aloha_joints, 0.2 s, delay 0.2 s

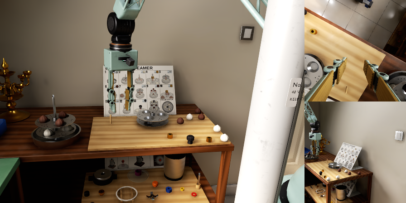R joints -26 43 98 1 39 6, 759 360 176, 0 1 -100, -34 94 1, 54. Torso joints 155. Camera -272 401 546, 93 -16 -32, -16 -99 3
[-0.455, 0.749, 1.702, 0.015, 0.681, 0.096, 0.31, 0.155]

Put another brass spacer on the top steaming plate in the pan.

[-0.349, 0.735, 1.809, -0.002, 0.597, 0.004, 0.31, 0.155]
